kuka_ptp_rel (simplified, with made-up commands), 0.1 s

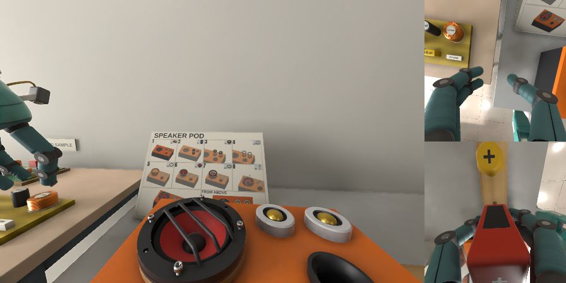R joints 84 90 -73 122 -81 81 50, 379 -313 174, 0 1 -100, -100 -1 0, 35, tips 0 -26 145, 12 27 147, -12 27 147. L joints 68 96 -52 133 -97 79 -27, 389 325 200, 29 6 -95, 8 -100 -4, 40, tips 0 29 146, 12 -28 147, -12 -28 147. Torso joints 478. Base. Camera 200 9 290, 98 9 -15, 10 -100 0

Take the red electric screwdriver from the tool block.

R: PTP_REL {A1 1.82, A2 0.57, A3 1.57, A4 -0.37, A5 1.94, A6 2.60, A7 -0.66}
R: GRIP(20.4)
L: GRIP(39.9)
